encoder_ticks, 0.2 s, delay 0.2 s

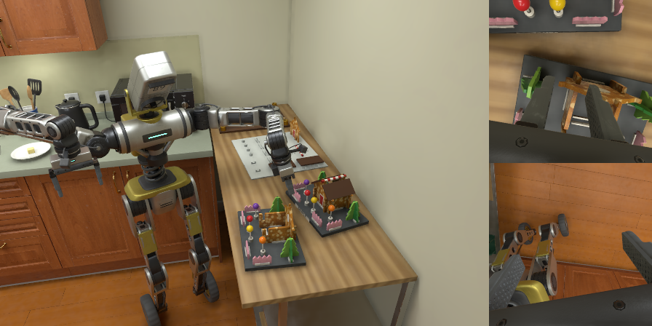R joints 8 121 17 122 -50 93 -144, 288 -319 301, 0 0 -100, 0 -100 0, 110. L joints 96 50 -88 84 -102 99 97, 524 344 180, 10 23 -97, 91 -42 0, 36. Torso joints 470. Base. Camera 1355 -323 914, -75 43 -51, 51 86 -3
2143,3425,2238,3440,1475,3105,407,110,3138,2621,1051,3004,892,3178,3153,36,470,0,0,2048

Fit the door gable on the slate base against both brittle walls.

2144,3426,2238,3440,1474,3105,407,110,3142,2839,1065,3207,886,3203,3145,36,470,0,0,2048
